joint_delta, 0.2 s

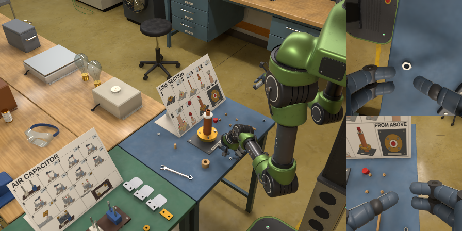R joints 35 -10 116 56 -101 49, 472 -318 1081, 64 6 -77, 9 -100 0, 15, tips 0 -17 129, 12 16 130, -12 16 131. L joints -35 -16 99 -22 -51 -123, 362 28 900, -4 -21 -98, 99 14 -7, 23, tips 0 21 130, 12 -20 130, -12 -20 130. Torso joints 830. Base. Camera -233 1056 2200, 52 -54 -66, -74 -67 -4

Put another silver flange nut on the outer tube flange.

R500500500500500500501t500501500i500500500m500500500 L499502489482498534501t500500500i500500500m500499500 B500500500
